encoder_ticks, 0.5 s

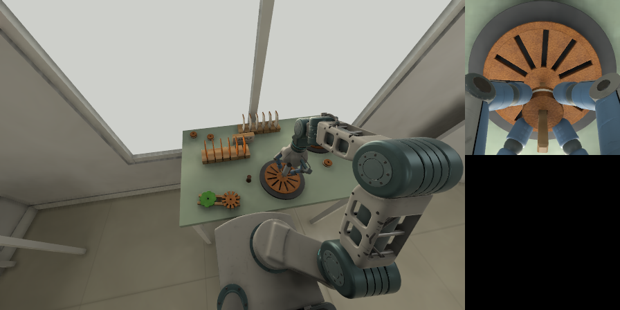R joints 122 -117 21 106 0 53 -53, 348 -174 97, 0 0 -100, 67 74 0, 38, tips 0 -28 157, 29 0 157, 0 29 157, -28 0 157. Torso joints 580. Base. Camera 12 150 724, 59 -11 -80, -18 -98 0
3435,719,2290,3254,2046,2650,1450,38,0,-28,157,29,0,157,0,29,157,-28,0,157,580,0,0,2048

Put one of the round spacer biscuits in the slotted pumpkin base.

3429,724,2353,3291,2046,2543,1452,23,0,-19,153,15,0,151,0,14,151,-13,0,151,580,0,0,2048
